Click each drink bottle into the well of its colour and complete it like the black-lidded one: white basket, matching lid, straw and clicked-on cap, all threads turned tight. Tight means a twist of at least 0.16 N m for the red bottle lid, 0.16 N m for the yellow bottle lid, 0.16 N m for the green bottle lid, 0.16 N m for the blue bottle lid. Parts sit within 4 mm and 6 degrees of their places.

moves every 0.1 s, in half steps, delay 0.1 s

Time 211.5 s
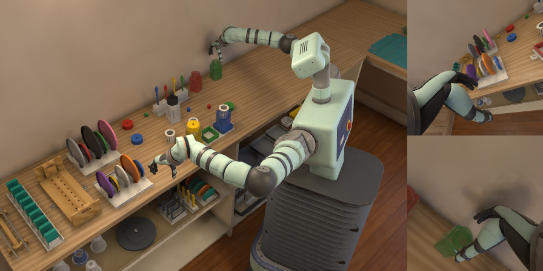C543 R515809734500600500442500581076t513495605i520584605m506583606e600764691 L463792512500600500594500467060t513497604i520425605m506424605e542739455

hold
hold
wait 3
R503496497
hold
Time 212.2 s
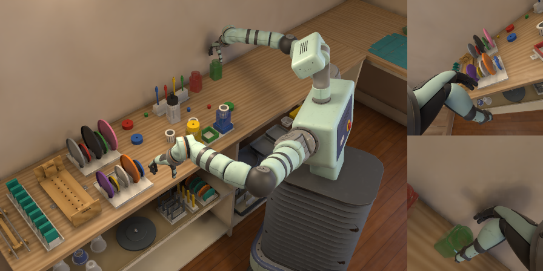C543 R515809734500600500442500581076t513495605i520584605m506583606e600764691 L463792512500600500594500467060t513497604i520425605m506424605e542739455

hold
hold
R504506499
R504518499500502500500
R504534499
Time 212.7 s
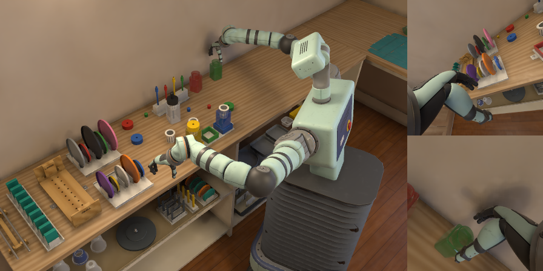C543 R515811734500600500442500581076t513495605i520584605m506583606e600765691 L463792511500600500594500467060t513497604i520425605m506424605e542739455

R502546499
R502548499
R502542499t500502500i500497500m500498500e490516495
R504528499t500504500i500495500m500496500
